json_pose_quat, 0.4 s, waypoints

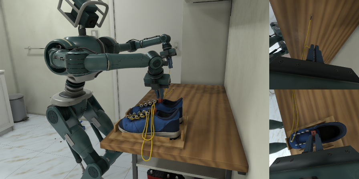R 527 -106 140, 0 47 -88, 100 0 0, 9. L 438 444 189, 26 -24 -94, 96 -1 27, 4. Base. Camera 802 -1015 435, -39 88 -27, 92 40 -3
{"right": {"position": [0.527, -0.106, 0.140], "rotation": [0.173, -0.686, -0.686, -0.171], "gripper": 0.009}, "left": {"position": [0.438, 0.444, 0.189], "rotation": [0.178, 0.710, 0.682, 0.010], "gripper": 0.004}, "base": [0.000, 0.000, 0.000]}

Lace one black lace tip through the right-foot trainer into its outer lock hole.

{"right": {"position": [0.505, -0.105, 0.160], "rotation": [0.133, -0.696, -0.686, -0.165], "gripper": 0.018}, "left": {"position": [0.438, 0.346, 0.179], "rotation": [0.233, 0.713, 0.661, -0.004], "gripper": 0.000}}
